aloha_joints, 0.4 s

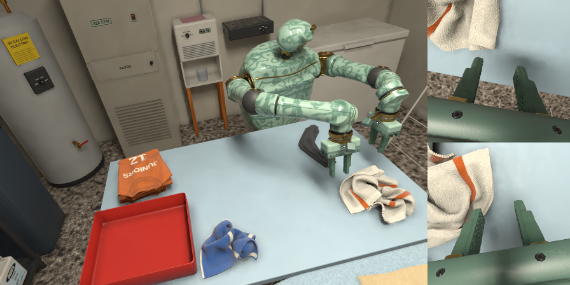R joints 126 17 -104 62 -112 99 24, 701 -135 917, 21 -3 -98, -18 -98 0, 40. L joints 112 10 -77 59 133 -131 -5, 653 77 914, 1 0 -100, -98 19 -1, 40. Torso joints 153. Base. Camera 1196 -694 1584, -77 22 -60, 35 93 -12
[1.957, 0.173, -1.336, 1.024, 2.317, -2.281, -0.086, 0.37, 2.191, 0.296, -1.819, 1.090, -1.946, 1.723, 0.419, 0.36, 0.153, 0.000, 0.000, 0.000]

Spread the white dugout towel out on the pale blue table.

[1.956, 0.173, -1.336, 1.024, 2.317, -2.281, -0.087, 0.37, 2.138, 0.288, -1.798, 1.006, -1.906, 1.635, 0.142, 0.36, 0.153, 0.000, 0.000, 0.000]
